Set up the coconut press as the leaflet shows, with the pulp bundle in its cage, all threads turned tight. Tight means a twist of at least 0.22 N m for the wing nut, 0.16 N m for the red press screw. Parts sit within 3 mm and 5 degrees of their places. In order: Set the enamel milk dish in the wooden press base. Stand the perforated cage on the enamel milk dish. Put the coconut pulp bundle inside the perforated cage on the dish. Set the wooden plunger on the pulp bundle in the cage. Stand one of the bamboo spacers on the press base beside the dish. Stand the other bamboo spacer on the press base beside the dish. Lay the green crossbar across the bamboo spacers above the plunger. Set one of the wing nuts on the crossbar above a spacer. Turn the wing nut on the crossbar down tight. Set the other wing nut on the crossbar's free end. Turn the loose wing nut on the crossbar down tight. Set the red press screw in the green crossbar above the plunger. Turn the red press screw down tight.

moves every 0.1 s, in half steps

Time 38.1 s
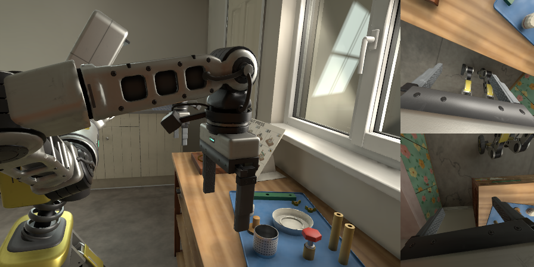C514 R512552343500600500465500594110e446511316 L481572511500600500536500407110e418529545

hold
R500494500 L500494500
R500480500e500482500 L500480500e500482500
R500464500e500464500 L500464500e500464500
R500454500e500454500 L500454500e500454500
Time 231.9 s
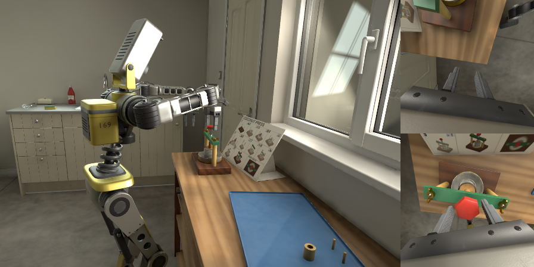C514 R518578601500600500554500416064e509526530 L485586653500600500401500487037e413530642

R500500500500502500460
R500500500500502500460
R500500500500500500460
R500500500500500500490
R500500500500516500490
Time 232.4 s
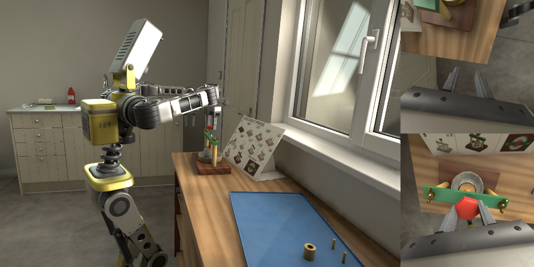C514 R518578601500600500552500415046e509526530 L485586653500600500401500487037e414530642

R500500500500546500490e498494501
R500500500500576500500
R500500500500600500500e497492500
R498500501500612500500
R498500501500614500500
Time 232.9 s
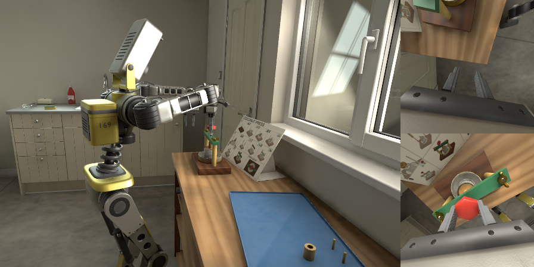C514 R518578601500600500483500401046e508524530 L485586653500600500401500487037e414530642

R498500501500614500500e497492500
R498500501500616500500
R498500501500616500500
R500500503500616500500e494490502
R500500503500616500500
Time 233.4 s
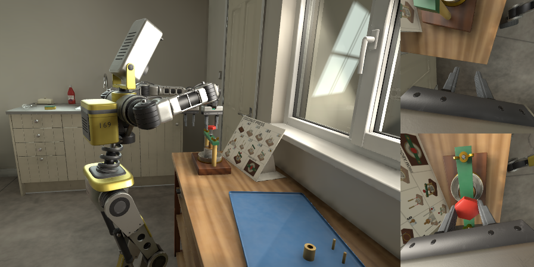C514 R518578601500600500403500478046e508522530 L485586653500600500401500487037e414530642

R500500503500616500500
R501500502500616500500e496490501
R501500502500616500500
R501500502500616500500
R501500502500616500500e495492504
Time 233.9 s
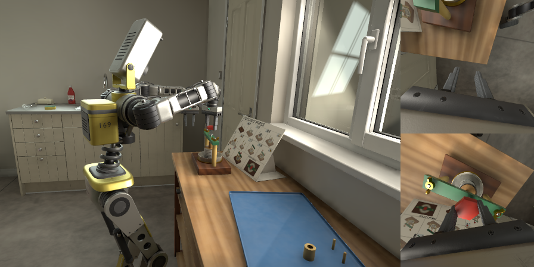C514 R518578601500600500434500575046e507520530 L485586653500600500401500487037e413530642

R501500502500616500500
R501502502500616500500
R501502502500616500500e494490505
R501502502500616500500
R501502502500616500500
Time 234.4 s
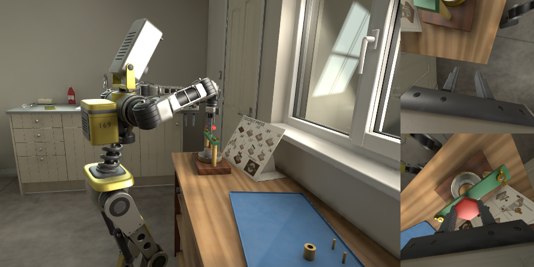C514 R518578601500600500534500594046e506518530 L485586653500600500401500487037e413530642

R501502502500616500500e492488503
R501502502500616500500
R500502500500616500500
R500502500500604500500
R500500500500584500500e491490505
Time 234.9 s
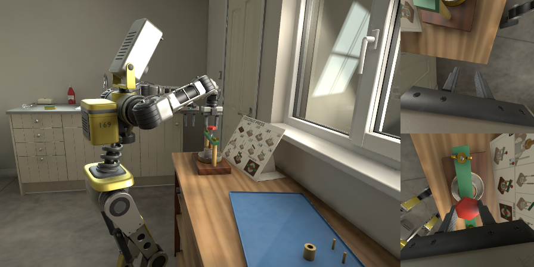C514 R518579601500600500598500521046e504516531 L485586653500600500401500487037e413530642

R500500500500554500500
R500500500500524500500
hold
hold
R500500500500500500518
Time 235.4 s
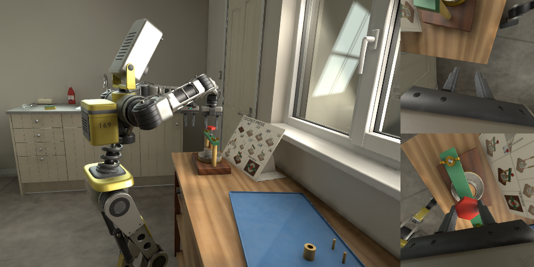C514 R518579601500600500600500504046e503514531 L485586653500600500401500487037e413530642

hold
hold
hold
R500500500500494500500
R500500500500468500500
